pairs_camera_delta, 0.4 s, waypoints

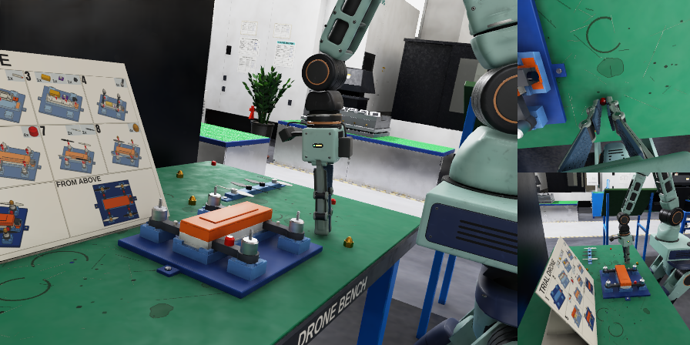R 123 96 908, 1 99 15, 35 -15 92, 13. Base. Camera 287, 13 -97 -21

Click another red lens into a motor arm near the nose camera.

position x=-2 y=-25 z=-12 rotation rx=-0.2 ry=-0.6 rz=-0.4 grip=-5 | base forward=+0 left=+0 turn_left=-0.1
